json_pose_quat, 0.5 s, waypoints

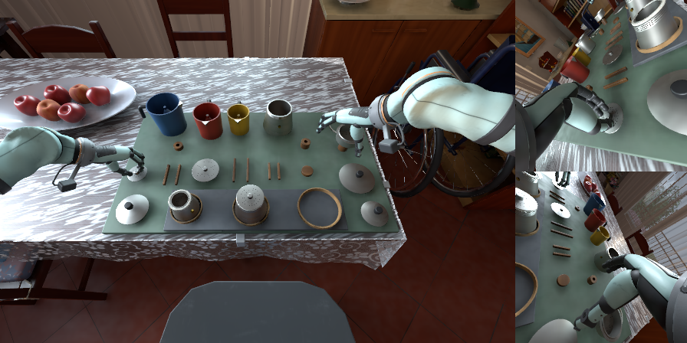R 490 -191 908, 0 0 -100, 70 71 0, 81, tips 12 -15 101, 18 93 102, 3 93 103. L 471 340 803, 3 -4 -100, -58 81 -5, 15, tips 13 -25 105, 18 -53 105, 3 -53 106. Head 0 49. Camera 154 1 1318, 52 0 -85, 0 -100 0
{"right": {"position": [0.490, -0.191, 0.908], "rotation": [0.000, -0.381, -0.925, 0.001], "gripper": 0.081, "thumb": [0.012, -0.015, 0.101], "index": [0.018, 0.093, 0.102], "middle": [0.003, 0.093, 0.103]}, "left": {"position": [0.471, 0.340, 0.803], "rotation": [0.006, -0.304, 0.953, -0.023], "gripper": 0.015, "thumb": [0.013, -0.025, 0.105], "index": [0.018, -0.053, 0.105], "middle": [0.003, -0.053, 0.106]}, "head": [0.001, 0.856]}

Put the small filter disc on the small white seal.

{"right": {"position": [0.489, -0.191, 0.908], "thumb": [0.013, -0.015, 0.102], "index": [0.018, 0.093, 0.103], "middle": [0.003, 0.094, 0.103]}, "left": {"position": [0.471, 0.340, 0.801], "rotation": [0.007, -0.304, 0.952, -0.022], "gripper": 0.005, "thumb": [0.013, -0.031, 0.105], "index": [0.018, -0.048, 0.105], "middle": [0.003, -0.047, 0.106]}}
